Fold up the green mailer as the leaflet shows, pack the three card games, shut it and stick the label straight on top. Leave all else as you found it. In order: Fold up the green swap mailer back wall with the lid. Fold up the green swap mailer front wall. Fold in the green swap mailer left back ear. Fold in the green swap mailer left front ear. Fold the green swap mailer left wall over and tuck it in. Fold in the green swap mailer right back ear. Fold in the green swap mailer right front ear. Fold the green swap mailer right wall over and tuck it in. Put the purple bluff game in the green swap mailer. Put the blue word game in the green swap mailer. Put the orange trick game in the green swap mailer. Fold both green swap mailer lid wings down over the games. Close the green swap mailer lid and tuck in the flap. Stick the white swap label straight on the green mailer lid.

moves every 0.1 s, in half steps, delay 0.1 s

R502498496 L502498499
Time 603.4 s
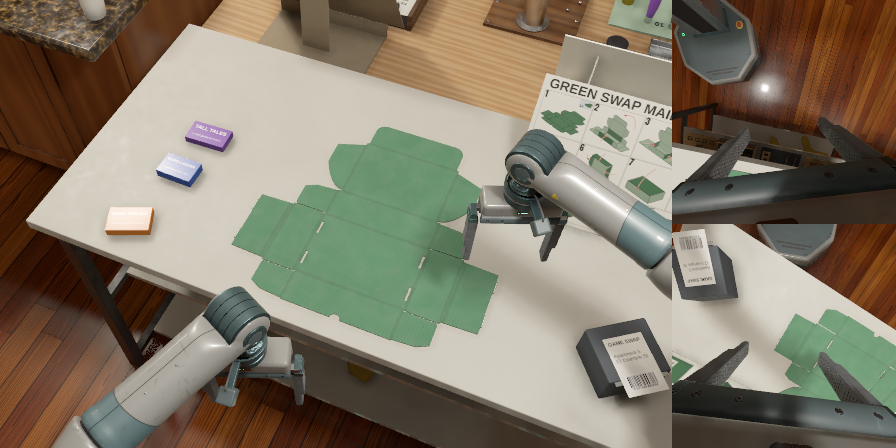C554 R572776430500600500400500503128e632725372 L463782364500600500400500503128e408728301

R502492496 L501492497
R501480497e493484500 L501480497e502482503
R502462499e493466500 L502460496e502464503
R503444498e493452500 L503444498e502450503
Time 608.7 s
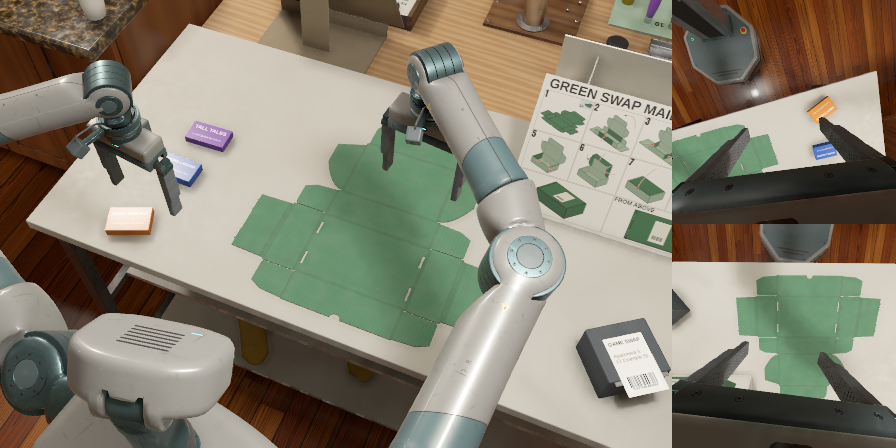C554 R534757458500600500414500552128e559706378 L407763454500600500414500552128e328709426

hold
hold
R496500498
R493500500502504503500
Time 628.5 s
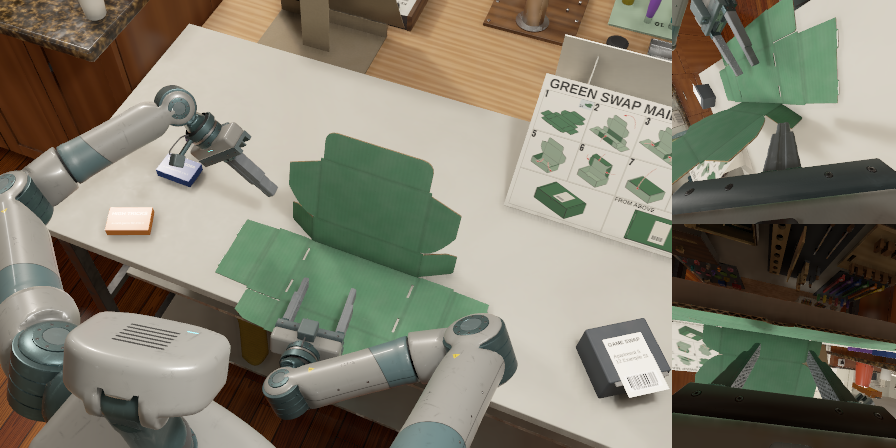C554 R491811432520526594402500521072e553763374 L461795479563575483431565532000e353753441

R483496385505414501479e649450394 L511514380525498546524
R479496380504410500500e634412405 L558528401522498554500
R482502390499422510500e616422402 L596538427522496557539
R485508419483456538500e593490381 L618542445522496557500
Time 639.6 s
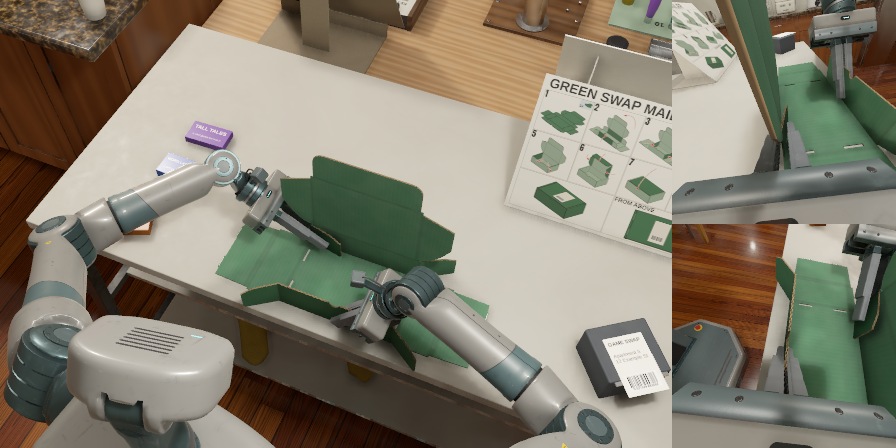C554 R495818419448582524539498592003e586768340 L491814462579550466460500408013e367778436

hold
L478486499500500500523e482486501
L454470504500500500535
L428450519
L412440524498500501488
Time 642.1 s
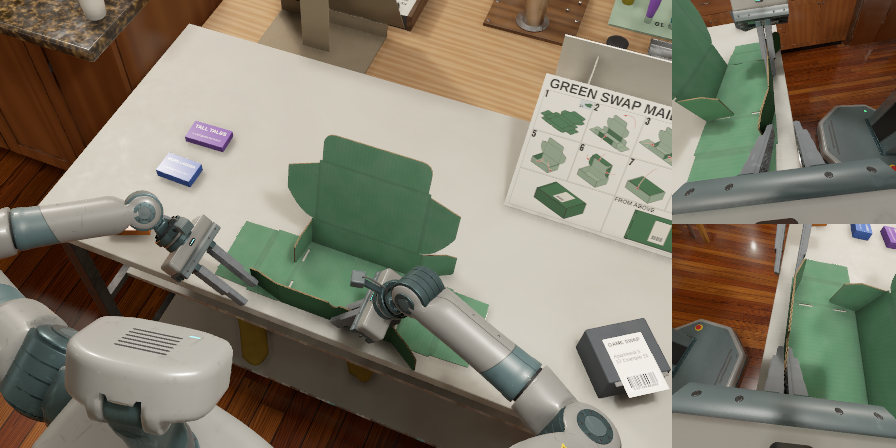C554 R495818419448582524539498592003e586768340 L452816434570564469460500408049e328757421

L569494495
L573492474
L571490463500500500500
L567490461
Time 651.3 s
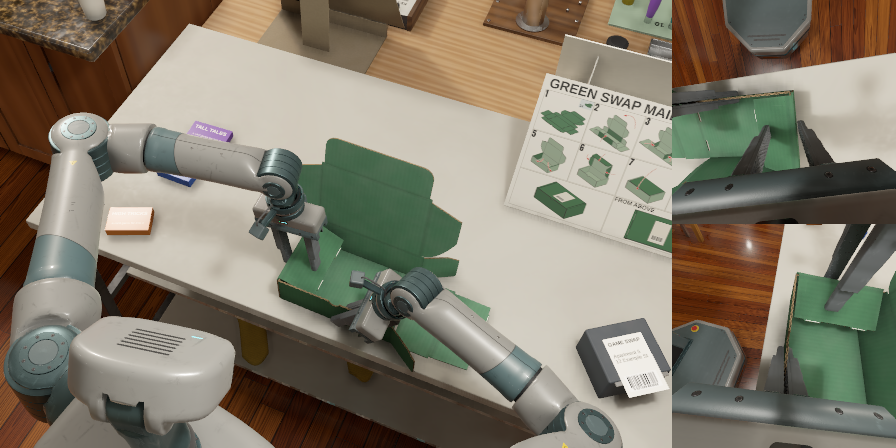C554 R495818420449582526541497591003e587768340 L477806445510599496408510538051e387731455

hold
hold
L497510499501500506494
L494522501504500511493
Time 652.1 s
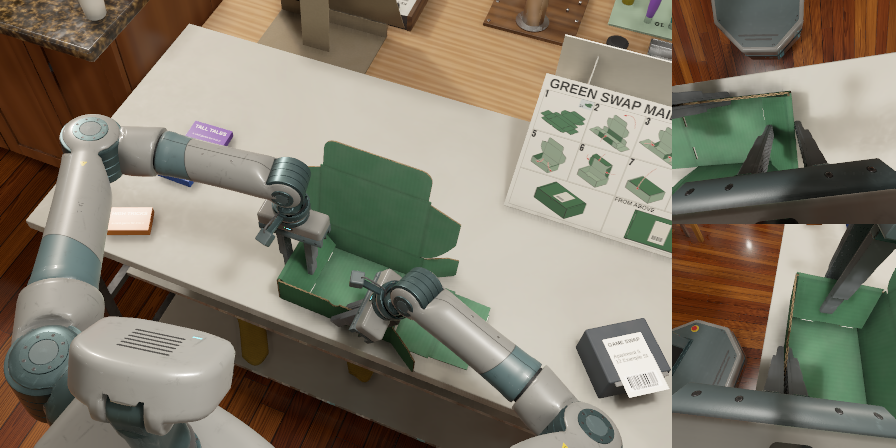C554 R495818420449582526541497591003e587768340 L477812446502600500408502539040e391733456

L486538504
R499516494 L487518505500500500480e492506498
R499508494 L487506505e495498499
R500500493 L483506507501498502490
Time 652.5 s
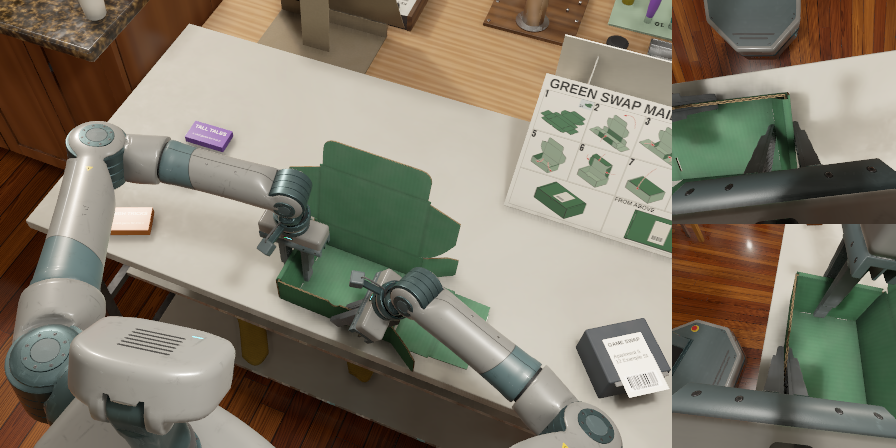C554 R495818420449582526541497591003e586768340 L475818446501600500408501539027e391736455

L485506506500498504490
R500498493 L489506504501498506490
L490506503501498506491
L494506501502498503493
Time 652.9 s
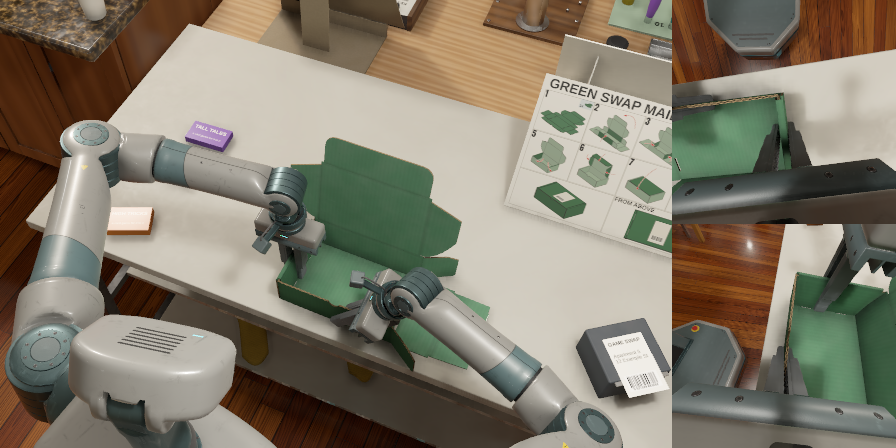C554 R495818420449582526541497591003e586768340 L474818447501600499408502539014e389736455

L497506502501498502495
L497506502501498502495
hold
R499500494498498501527
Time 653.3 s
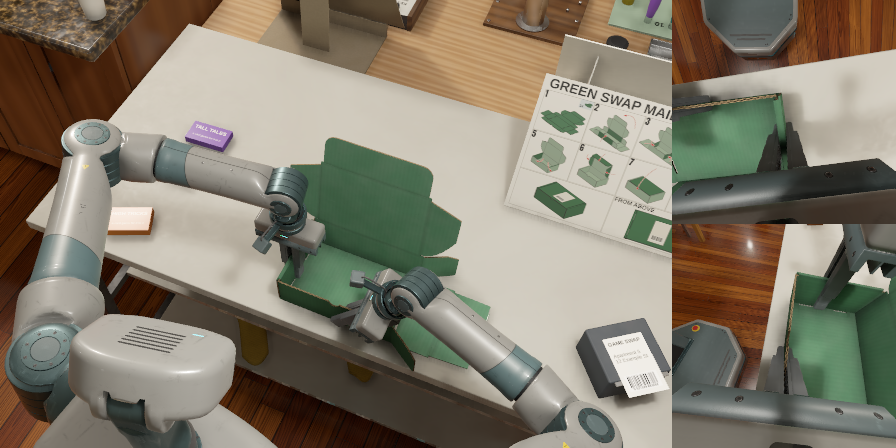C554 R495818420449582525541497591003e586768340 L473818447500600500408500540009e390735455

R499498494
hold
R500496500500498500500
R502492499
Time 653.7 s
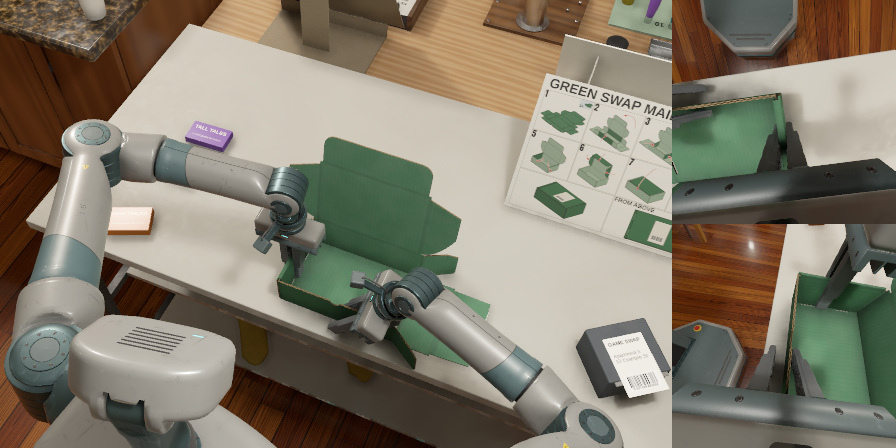C554 R495818419448582525540498592030e587768340 L473818447500600500408500539009e390735455

R522462490
R543428479
R562400471
R557396471502500499490
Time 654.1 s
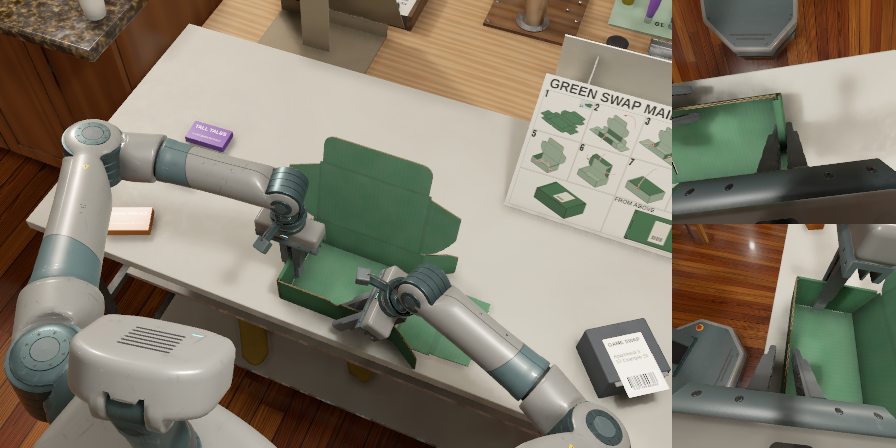C554 R498812417448582524540498592030e589764338 L473818447500600500408500539008e390735455

R506414499512498497500
R445438532523498496490e482478545
R397462558531496493500e455498577
R384474568533498492491
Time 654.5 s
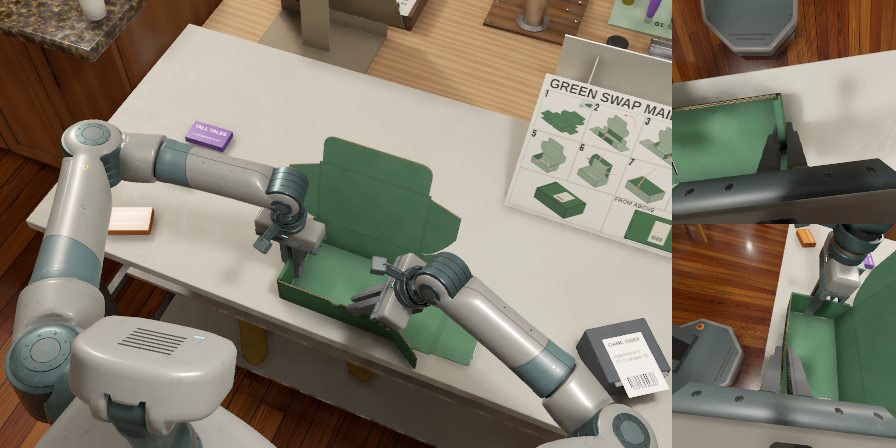C554 R501796417449581530539491592009e593756337 L473818447500600500408500539009e390736455

R383486566531498493500
R385496565527498495500e415548580
R390516562520498498500e398584567
R402532555e385610549
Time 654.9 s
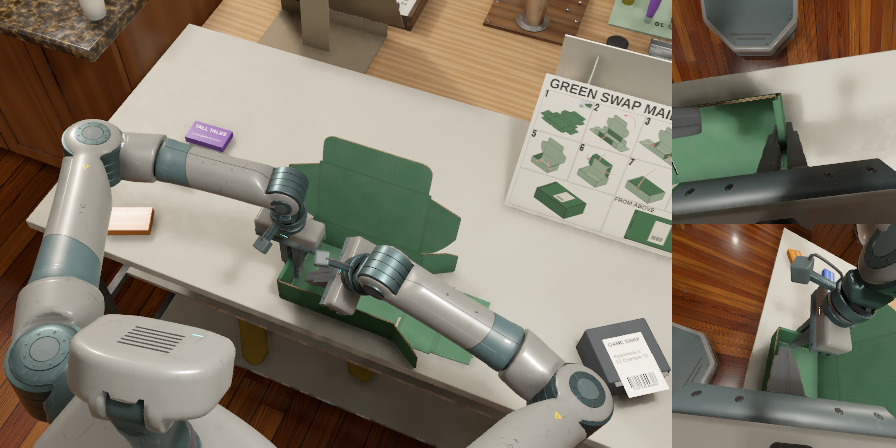C554 R480793429452576544536472589000e581760353 L473818447500600500408500539008e390735455

R435542536e404608519
R470540515e436588493
R497536502e466566478
R505534497e480550477
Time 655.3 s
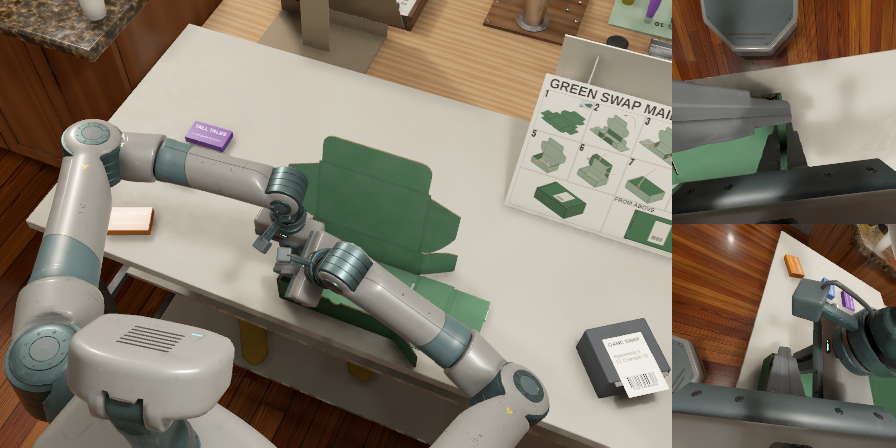C554 R467799437452575546536468588000e564778359 L473818447500600500408500539009e390735455

R505536497e487534482 L500506496
L500508496
hold
L500508496500500500515
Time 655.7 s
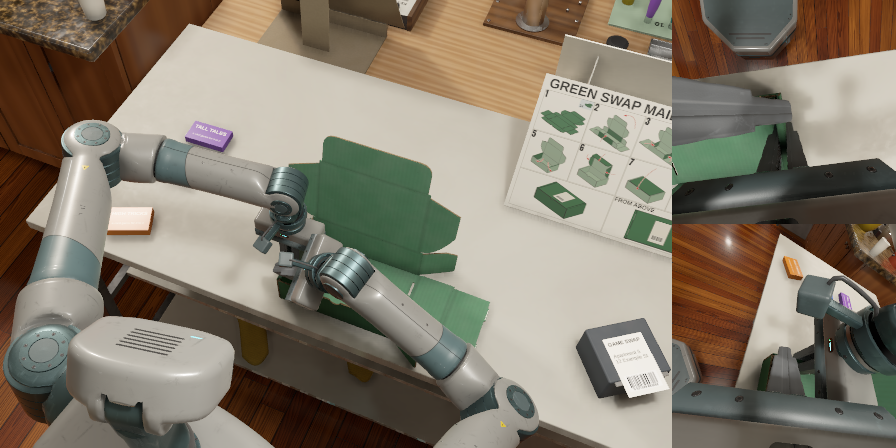C554 R467799437451572548536467587000e561783356 L473819448499600500408499539009e390736455

hold
hold
hold
hold
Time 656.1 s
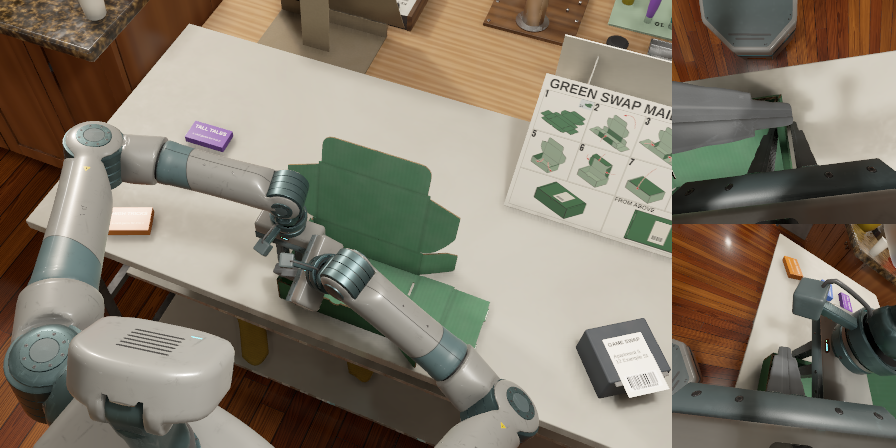C554 R467800437451572549537467587000e561783356 L473820447499600500408499539024e390736455

hold
hold
hold
hold
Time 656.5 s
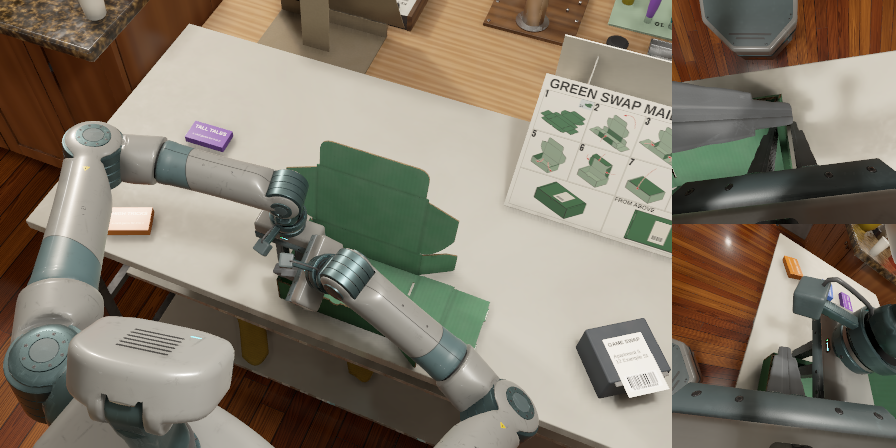C554 R467800437451572549537467587000e561783356 L473820447499600500408499539024e390736455

R503504498
R503482498
R502476496 L500498500
hold
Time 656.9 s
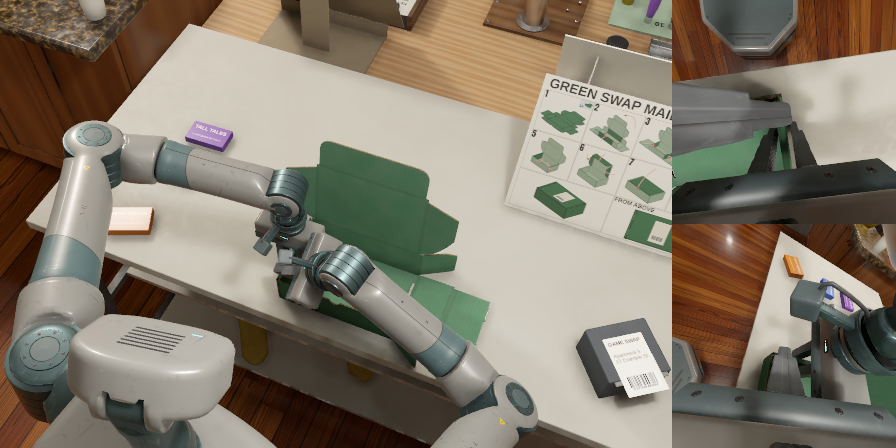C554 R467799437452574547536468587000e561783357 L473820447499600500408499539024e390736455

hold
hold
R501498497
hold
hold
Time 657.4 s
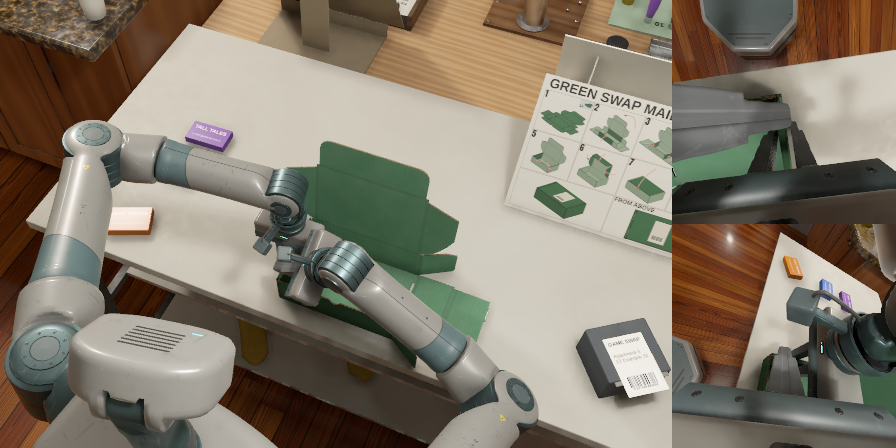C554 R467797437452574547536468588000e561781358 L473820447500600500408499539024e390736455

hold
R502498496
hold
hold
hold
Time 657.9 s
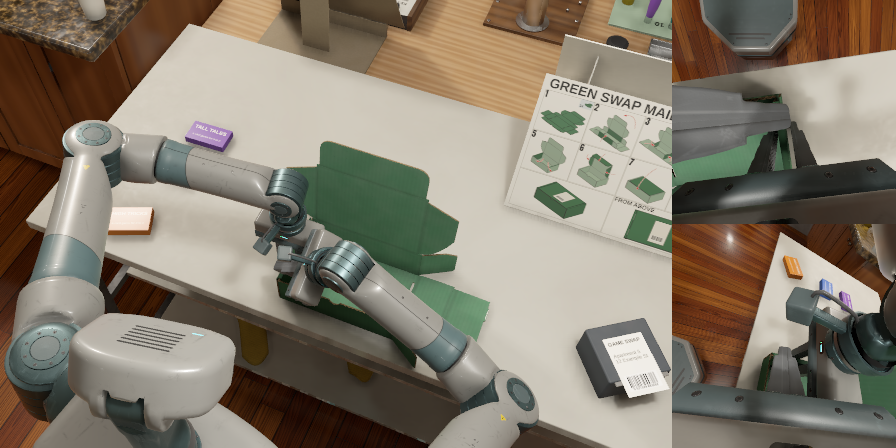C554 R467797437452574547536468588000e561781358 L473820447499600500408499539024e390736455

R552488486499506505500 L501498497500500500476
R604478472494512510500e575492435 L501500497
R643480460492514514500e601492404 L501504497
R648488453493514516500e598494390 L502510496
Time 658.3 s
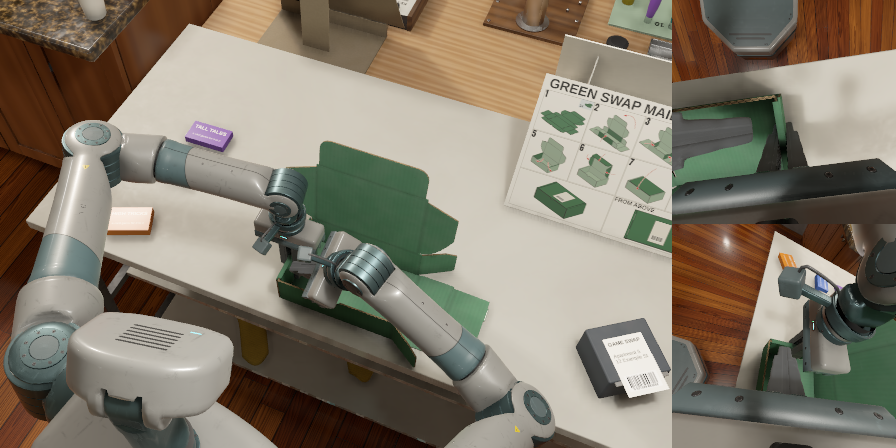C554 R479795434452573548541471586000e567781353 L473820447500600500408500539009e390736455

R645496450493514516500e590498380 L501512497
R645500450493516516500e582494375
R645502450493516516500
R646502452493516516500
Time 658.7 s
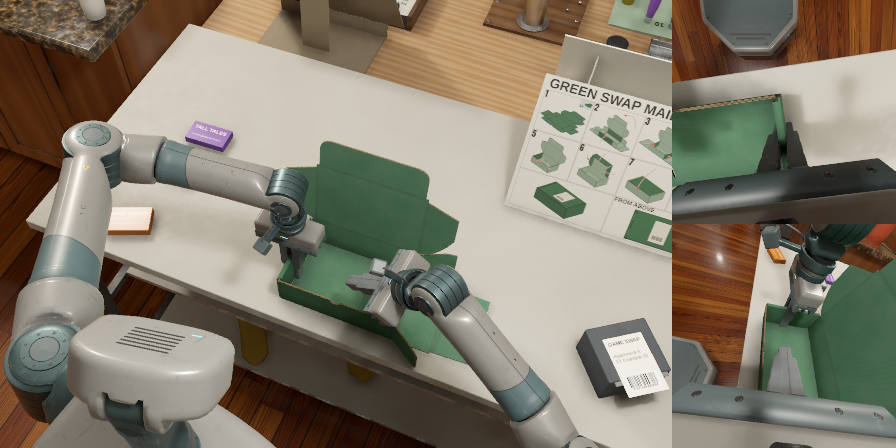C554 R505794425449570549552480583000e584779332 L473820447500600500408500539009e390736455

R646504461493516516500
R645508478492514514500
R644514508492514514500
R639520539493516516500
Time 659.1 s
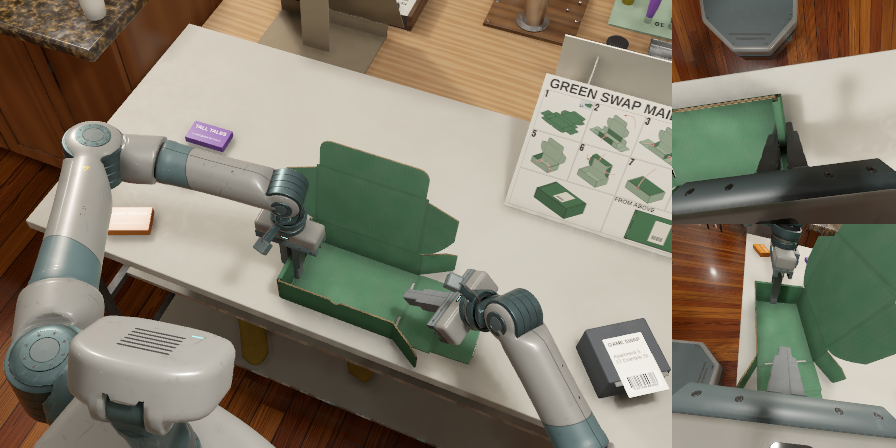C554 R532795419447568551561489578000e595776310 L473820447499600500408499539009e390736455

R632524564493516516500
R622526582492516514500
R597528606
R569532626498506504500
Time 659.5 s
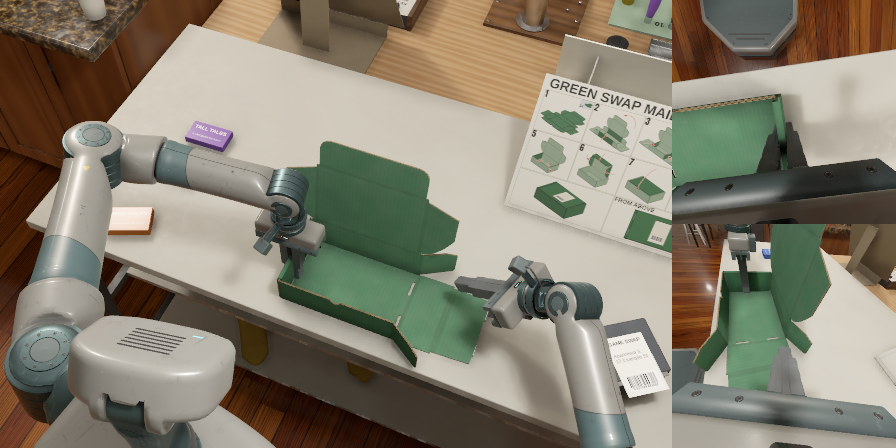C554 R557800431445564553569499573000e595775310 L473820447499600500408499539009e390736455

R541538638
R517546636
R471562612
R431572575
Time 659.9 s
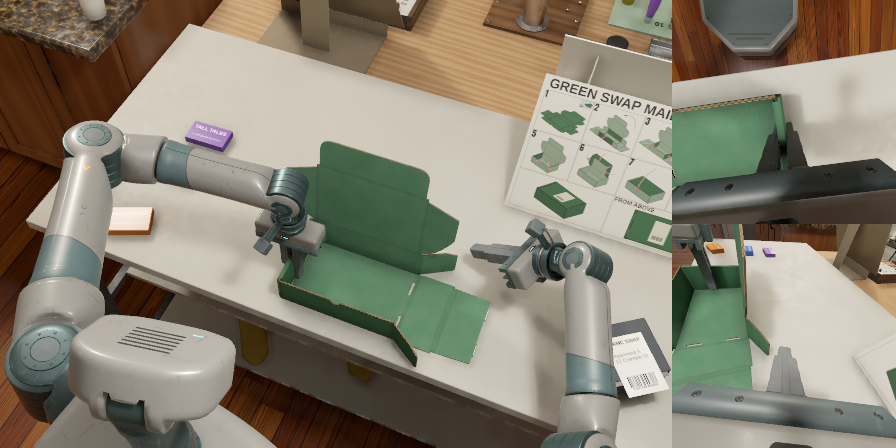C554 R564807455444563553569501572000e587774333 L473820447499600500408499539009e390736455

R427556515502498496500e472532512
R449528460504492500500e502530464
R479508424506486503500
R486502413507478508522
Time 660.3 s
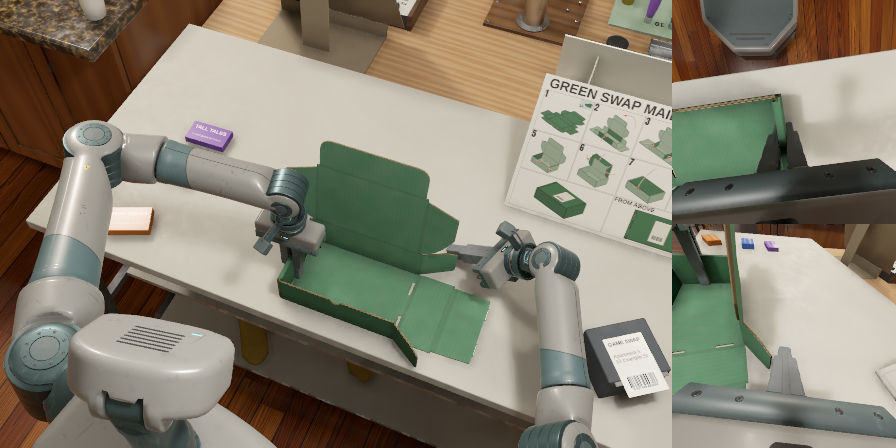C554 R554816456443563552567500574000e581778338 L473820447499600500408499539009e390736455

R482500418507470512500
R468498429508462514540
R454498453509458516500
R441496474509460516511
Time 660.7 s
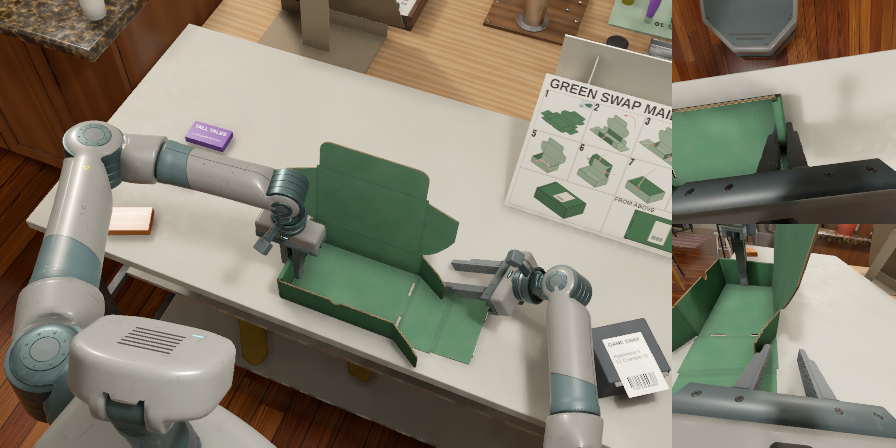C554 R551816443432557545555500583050e584782329 L473820447499600500408499539009e390736455

R429494502504472511500
R426492520
R427490534
R432490535
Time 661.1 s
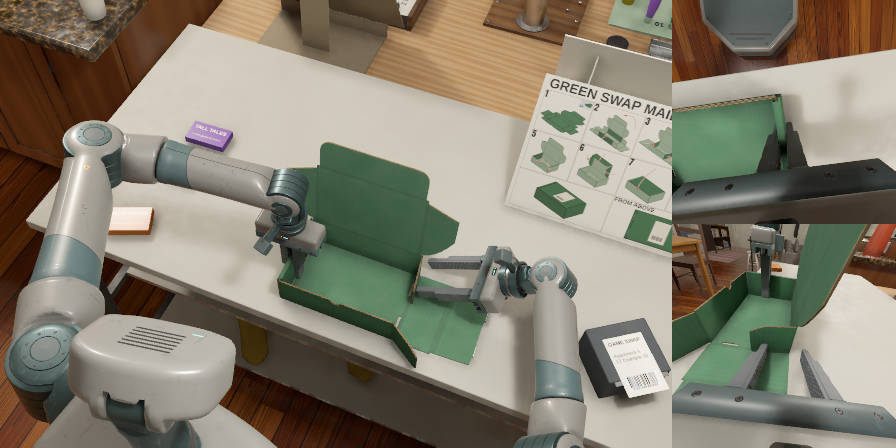C554 R538815443420550533538500592061e579784336 L473820447499600500408499539009e390736455

R439492531
R449494523500500500460
R467494515500500500460
R485496506501500502460
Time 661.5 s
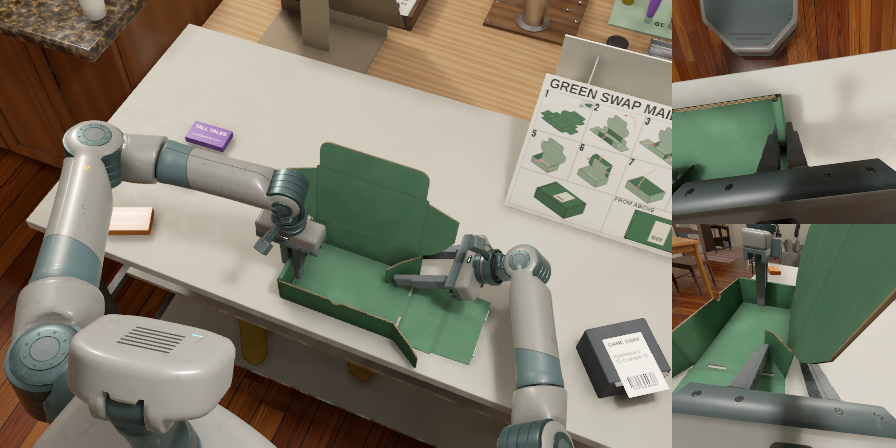C554 R527814448420550532538500593041e574785341 L473820447499600500408499539009e390736455

R498498501502502499488
hold
R500500500500500500500
hold
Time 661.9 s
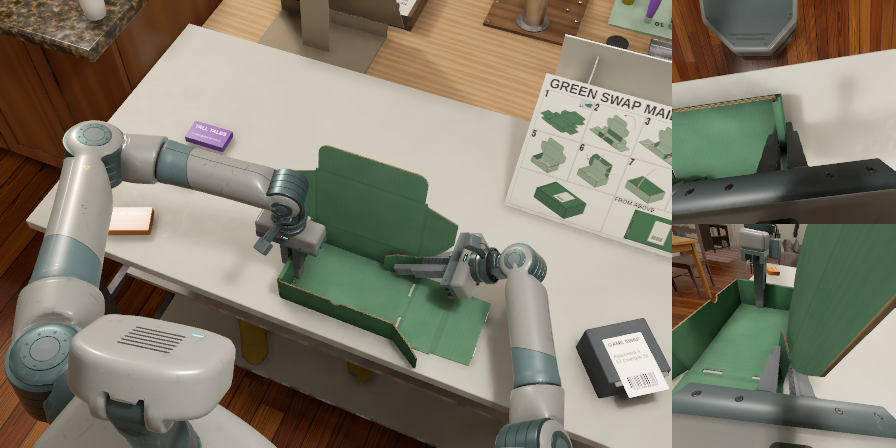C554 R527814449420551533539500592014e574785341 L473820447499600500408499539009e390736455

hold
hold
R499498498
R502496496500500500522
R516486484
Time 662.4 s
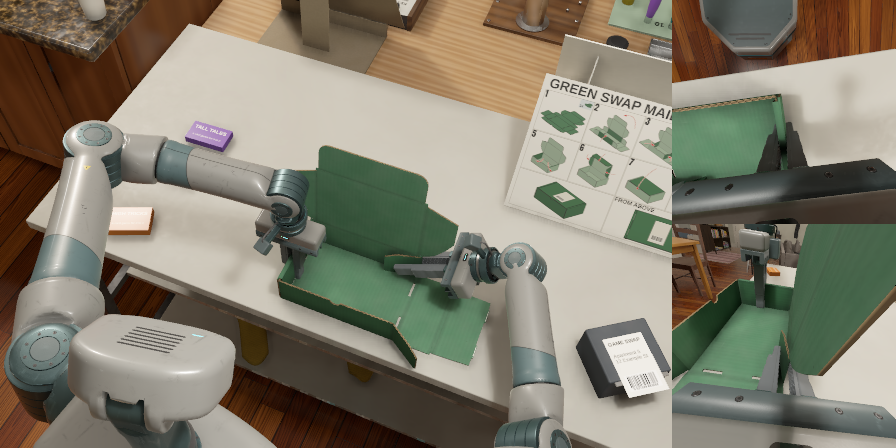C554 R526814449420550533538500592014e573785342 L473820447499600500408499539009e390736455

R536470470500500500522
R563452461e545474469
R579440454500500500489 L499512498500498500500
R584444430498500497500
